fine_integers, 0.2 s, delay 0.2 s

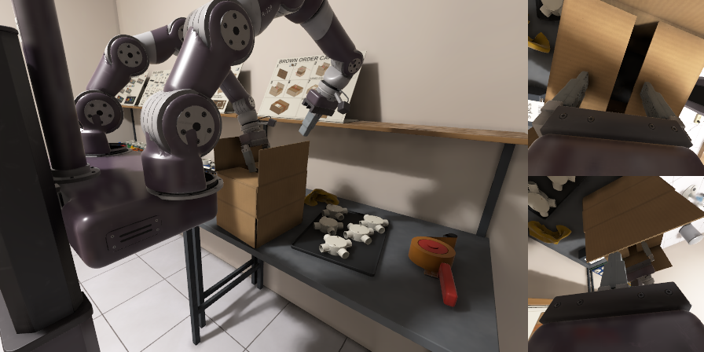R 512 -158 360, -1 50 -87, -97 22 14, 0. L 488 -5 222, 3 -37 -93, -100 -5 -1, 94. Base. Camera -171 -558 456, 74 60 -30, 64 -77 2
51163,-15807,35963,-16884,21974,5917,0,48831,-486,22244,20665,-19776,4041,9400,0,0,0

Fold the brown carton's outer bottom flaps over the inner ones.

49758,-18281,34086,-19240,19021,5739,36,48752,-557,21973,20641,-19763,3981,9400,6,-7,0
